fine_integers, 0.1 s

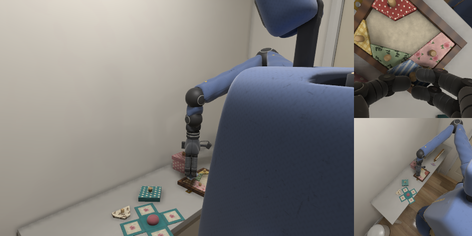R 590 -123 58, 1 0 -100, -77 64 -1, 3, tips 0 -15 159, 15 13 161, -15 8 160. Base. Camera -231 486 578, 82 -52 -24, -53 -84 2
58997,-12315,5782,-13304,28319,-31,295,0,-1477,15884,1517,1318,16064,-1517,818,15951,0,0,0

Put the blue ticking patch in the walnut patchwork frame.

55655,-16494,5409,-13039,28560,-5,4,0,-1360,15819,1517,957,15919,-1517,851,15961,-7,1,1
